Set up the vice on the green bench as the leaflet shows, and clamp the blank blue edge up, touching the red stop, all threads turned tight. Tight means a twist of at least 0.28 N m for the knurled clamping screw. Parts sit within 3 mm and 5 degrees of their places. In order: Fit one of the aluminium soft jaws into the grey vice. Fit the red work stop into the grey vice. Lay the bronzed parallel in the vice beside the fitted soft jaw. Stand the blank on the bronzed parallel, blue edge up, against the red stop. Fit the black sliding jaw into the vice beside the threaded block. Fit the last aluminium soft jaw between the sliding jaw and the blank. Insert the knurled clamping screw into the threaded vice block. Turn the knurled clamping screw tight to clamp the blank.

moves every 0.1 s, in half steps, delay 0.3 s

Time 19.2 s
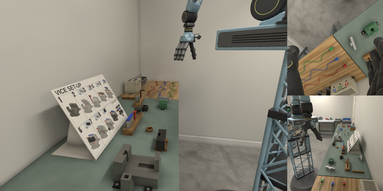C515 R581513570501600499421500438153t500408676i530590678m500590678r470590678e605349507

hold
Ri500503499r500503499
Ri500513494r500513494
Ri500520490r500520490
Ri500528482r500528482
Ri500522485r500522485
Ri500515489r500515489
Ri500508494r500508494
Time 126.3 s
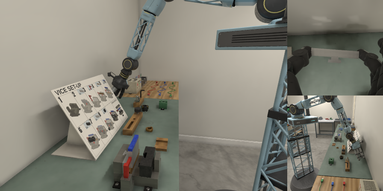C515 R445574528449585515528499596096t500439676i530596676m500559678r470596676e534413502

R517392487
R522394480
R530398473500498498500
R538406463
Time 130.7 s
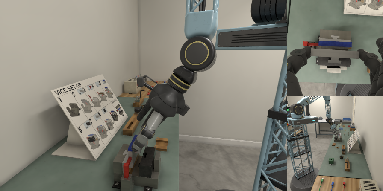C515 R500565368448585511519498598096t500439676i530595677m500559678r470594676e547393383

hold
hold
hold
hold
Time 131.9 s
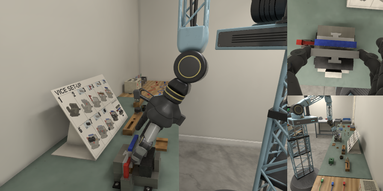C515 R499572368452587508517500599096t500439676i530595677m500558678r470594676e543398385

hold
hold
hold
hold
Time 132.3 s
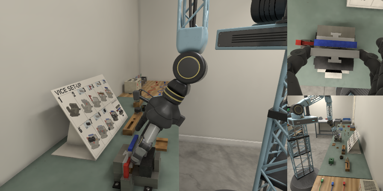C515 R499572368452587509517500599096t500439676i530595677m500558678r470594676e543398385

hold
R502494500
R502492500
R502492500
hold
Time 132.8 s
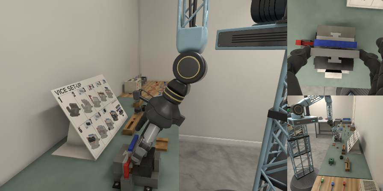C515 R499572368452587508517500598096t500439676i530595677m500558678r470594676e543398385

hold
hold
R502502500
R504506501498500498500
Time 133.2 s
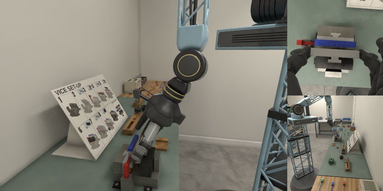C515 R499571368452587508517500599096t500439676i530595677m500558678r470594676e543397385

R504508501
R502508500
R502510500
R502498500
hold
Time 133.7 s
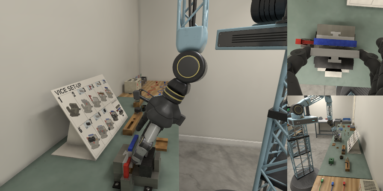C515 R500572368453588508517500598096t500439676i530595677m500558678r470594676e542398386

hold
hold
hold
hold
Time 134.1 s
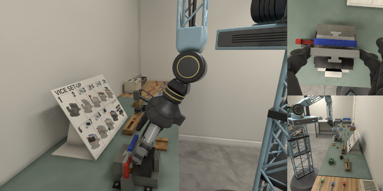C515 R500572368453588508517500599096t500439676i530595677m500558678r470594676e542398386

R502494500
R502492500
hold
hold
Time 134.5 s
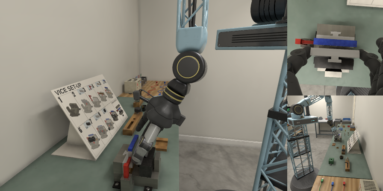C515 R500572368453588508517500599096t500439676i530595677m500558678r470594676e542398386

R500498500
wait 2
R502500502501502504500
R502500500502502511500
R504502499503500515500
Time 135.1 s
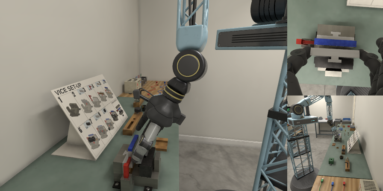C515 R500571368453588508517500599096t500439676i530595677m500558678r470594676e543397386

R502500498503500515500
hold
R502498500
hold
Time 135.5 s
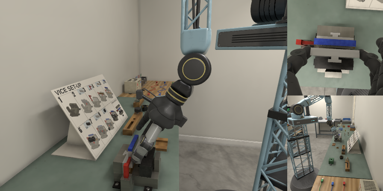C515 R500572368446583510518500598096t500439676i530595677m500558678r470594676e543400383

hold
R502500500500500502500
R502500500501500506500
R502500500502500509500
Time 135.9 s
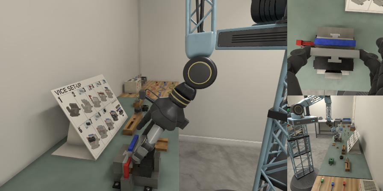C515 R500572368445583510518500598096t500439676i530595677m500558678r470594676e543400383

R502502500502500509500
R502504502501500506500
R500506502
R500508500
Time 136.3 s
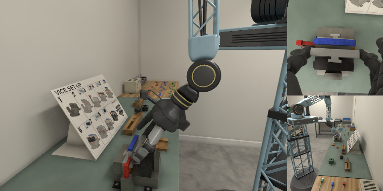C515 R500572368441580511518500598096t500439676i530595677m500558678r470594676e543402381

R502512500
R502498500500500500500
hold
hold
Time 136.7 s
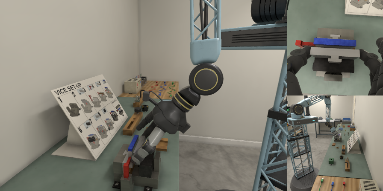C515 R500573368439579511518500598096t500439676i530595677m500558678r470594676e542404380

hold
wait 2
R502494500
R502492500
R502494500
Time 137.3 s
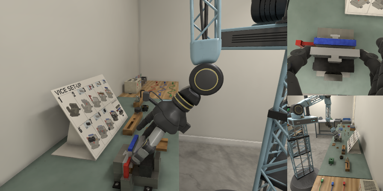C515 R500573368439579511518500598096t500439676i530595677m500558678r470594676e543403381

hold
hold
R500498500501500506500
R502500500502500511500
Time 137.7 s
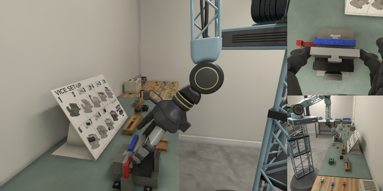C515 R500572368439579511518500598096t500439676i530595677m500558678r470594676e543403381

R502502498504500513500
R502502498504500513500
hold
hold
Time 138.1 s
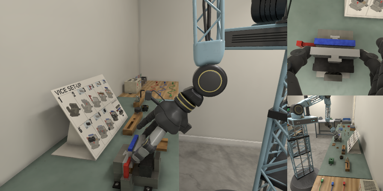C515 R500572368435575512518500598096t500439676i530595677m500558678r470594676e544405378

R500498500
hold
hold
R502502500
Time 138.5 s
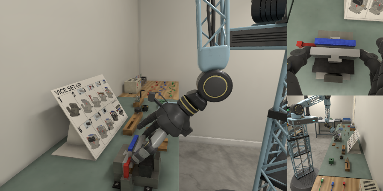C515 R500572368432573512518500598096t500439676i530595677m500558678r470594676e544407376

R502508500
R500510498
R500510498
R502508500
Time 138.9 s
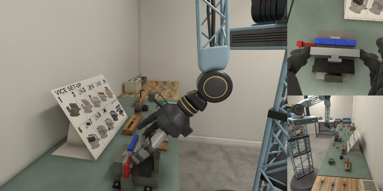C515 R500573368432573513518500598096t500439676i530595677m500558678r470594676e544408376

R502508500
R500510500
R500510500
R502510500
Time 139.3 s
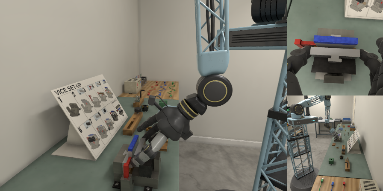C515 R500575368432573513518500598096t500439676i530595677m500559678r470594676e543410376

R502510500
R500510500
R500508500
R502508500
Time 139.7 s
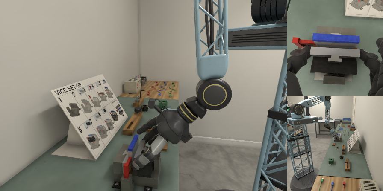C515 R500578368432573512518500598096t500439676i530595677m500559678r470594676e542413375

R502510500
R502510500
R502510500
R502510500
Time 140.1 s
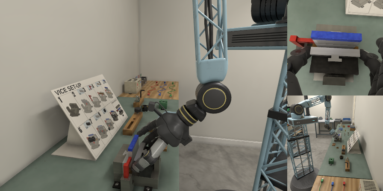C515 R500580368432573512518500598096t500439676i530595677m500559678r470594676e541415375

R500508500e501508494
R500508500e501510494
R502508500e501510494
R502506500
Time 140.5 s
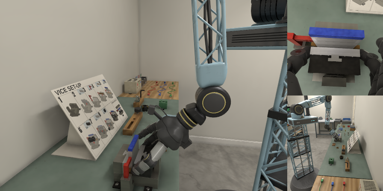C515 R500583368432573513518500598096t500439676i530595677m500559678r470594676e541417374

R500498500
hold
hold
hold
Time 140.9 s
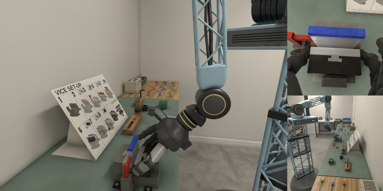C515 R500583368432572512518500598096t500439676i530595677m500559678r470594676e541417374

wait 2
R502502500t500506500m500490500
Rt500501500m500500501
Rt500499500m500501500
hold
Rt500499501m500500499
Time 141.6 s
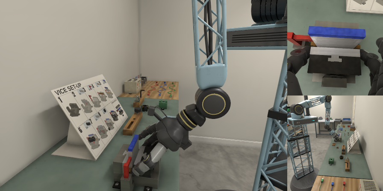C515 R500583368432573512518500598099t500438676i530595677m500561678r470594676e541418374

Rt500498501m500501500
Rt500497501m500502500
hold
Rt500497500
hold
R498498500t500497500
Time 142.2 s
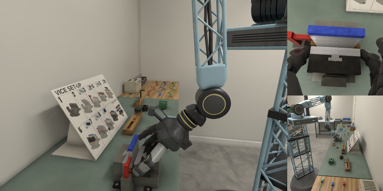C515 R500583368432573512518500598102t500437677i530595677m500562678r470594676e541418374

R498484500t500496499
R498466500
R500452500
R505450505t500489499i500530480m500498500r500530481
R512458523498500498500t500494500m500494500
R522470545499500494500t500499500m500491500r500525483
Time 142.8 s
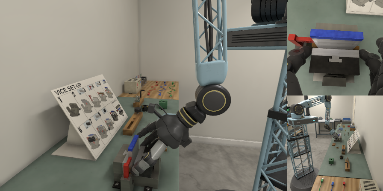C515 R500578368432573512518500598105t500434676i530595677m500563678r470594676e542412375

R532480574500502492500t500505500m500489500
R539488589498502489500m500489500e481468553
R542494598497500485500m500488500e477472565
R537496601497500483500t500505499m500488500e473472576
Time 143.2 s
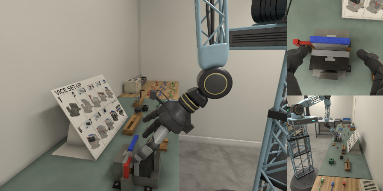C515 R505570376435575512518500598102t500430676i530624658m500555678r470623658e542403382

R534498605498502481500t500508499m500495500e471474586
R529498603496502481500t500511500m500495500e471474594
R520500604496500479500t500512500m500497500
R512500606496500479500t500513500
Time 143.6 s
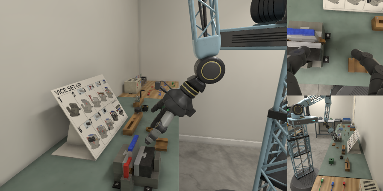C515 R512569395443581511518500598086t500434676i530624657m500543678r470624657e536397398

R503498609496502477500t500511500m500498500
R495498609496502477500t500511500
R483498607494502476500t500511500e498472612
R475500607494500476500t500502500i500499501m500494499r500499501e504476605
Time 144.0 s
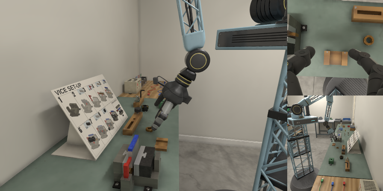C515 R516569420458590508519500598068t500449676i530624657m500539678r470624657e531392421

R467500606496500479500t500501500i500501500m500499500r500501500
R463498603496502479500t500502500
R458498600496502479500i500500501m500499500
R454502599496500479500t500507499i500495504m500492498r500497503
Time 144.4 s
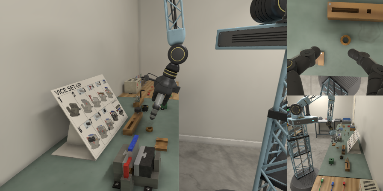C515 R513569440471596506520500598058t500456676i530624657m500537678r470624657e532387444

R452504599496500481500t500502500i500499501m500501500r500500499
R452506597495502483500t500501500i500501499r500501499
R451512594497502485500m500506501
R452518590498500487500
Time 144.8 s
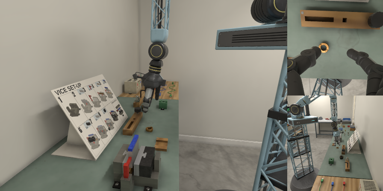C515 R504570461486599503520500598051t500459676i530621660m500533677r470623658e533387460

R459530572498500489500
R472536551498500491500
R487524526
hold
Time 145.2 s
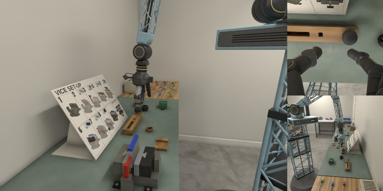C515 R494573481497600500521500598056t500459676i530623659m500538678r470625657e530395470

R500498498
hold
R500502502
R505514505
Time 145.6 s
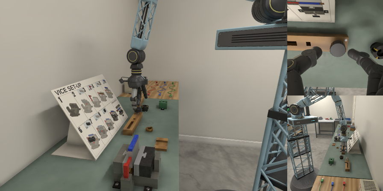C515 R491577486500600499521501598056t500459676i530623659m500538678r470625657e528399472

R511526508
R509534508
R504532503502502500500
R502520500
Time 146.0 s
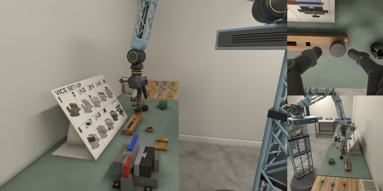C515 R492579486500600500521500598056t500459676i530623659m500538678r470625657e528401473

hold
R502500500
hold
Rt500502500m500499500
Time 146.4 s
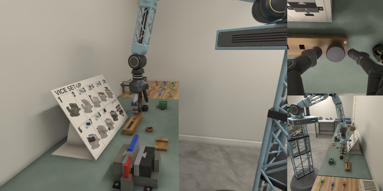C515 R493585487500600501522499598056t500459676i530623659m500538678r470625657e526405473

Rt500505500m500495500
R500502500
Rt500505500m500495500
Rt500505500m500495500
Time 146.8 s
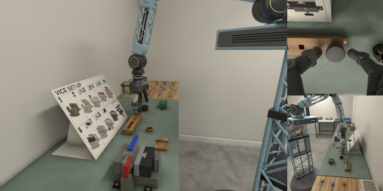C515 R493585487500600501522499598054t500460676i530623659m500537678r470625657e526405473

Rt500505500m500496500
Rt500505500m500496500
Rt500505500m500496500
Rt500505500m500496500
